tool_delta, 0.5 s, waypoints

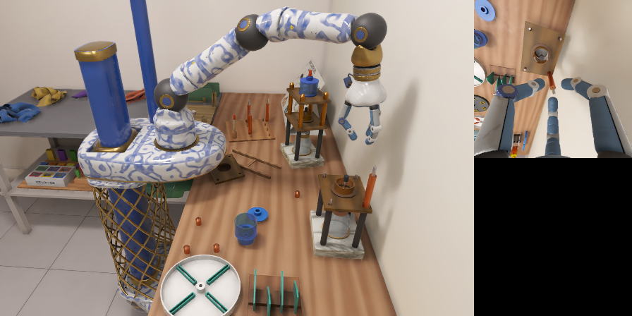R 319 394 734, 14 99 -5, 93 -15 -34, 31, tips 0 -24 147, 20 12 146, -21 12 146. Base. Camera 762, -1 53 85, 100 1 0

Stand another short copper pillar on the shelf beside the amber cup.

R651370482504500510501t500500499i500500500m500500500 B500500500
